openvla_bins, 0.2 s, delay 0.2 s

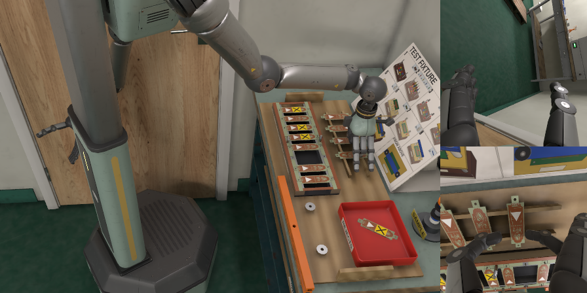R 429 6 1437, -3 73 69, 8 69 -72, 36, tips 0 -28 129, 23 101 131, 0 26 131, -23 101 131. L -598 1 1643, -66 75 -10, -61 -60 -52, 126, tips 0 76 145, 23 -74 147, 0 -74 147, -23 -74 147. Base. Camera 1845, 3 -70 -71

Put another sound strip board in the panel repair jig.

128 133 130 128 128 128 73 128 128 128 128 128 128 128 128 128 128 128 128 128 128 128 128 128 128 255 128 128 128 128 128 128 128 128 128 128 128 128 128 128 128
